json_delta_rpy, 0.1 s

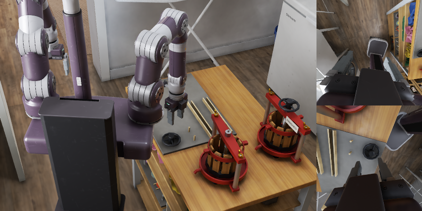R 293 -293 156, 0 0 -100, -77 64 0, 51. L 347 226 340, 0 0 -100, 0 -100 0, 94. Base. Camera -1123 -312 1408, 77 5 -64, 7 -100 1

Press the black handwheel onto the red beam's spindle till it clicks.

{"right": {"position": {"x": 0.7, "y": 5.3, "z": -19.9}, "rotation": {"roll": 0.1, "pitch": -0.3, "yaw": 3.6}}}
